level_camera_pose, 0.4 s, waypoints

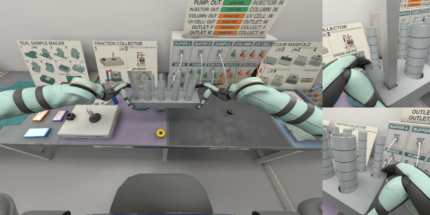R 151 359 344, -64 77 -1, -8 -5 100, 81, tips 10 -17 100, 16 93 100, 2 90 105. L -118 359 344, 64 77 -1, -9 6 -99, 81, tips 10 15 101, 16 -94 99, 2 -92 105. Base. Head 0 46. Camera 1391, 0 78 62, 100 0 0
R538590336436577499492495600081t500500500i500500500m500500500 L471590336564577499491506401081t500500500i500500500m500500500 B500500500 E500500

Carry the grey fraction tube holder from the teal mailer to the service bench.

R537589336436577500494495600081t506531505i499475504m501473500 L471589336564577500493506400081t507469504i499525504m502526501 B499418501
